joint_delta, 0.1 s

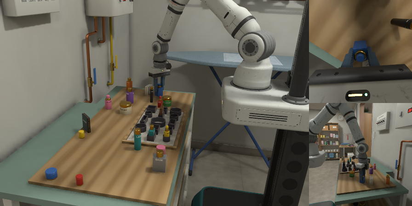R joints 32 47 108 0 25 12, 493 -266 56, 0 0 -100, 69 73 0, 32. Torso joints 527. Base. Camera 237 1168 544, 18 -91 -37, -98 -20 2

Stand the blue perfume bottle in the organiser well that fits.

R495458513500528505498 B500500500
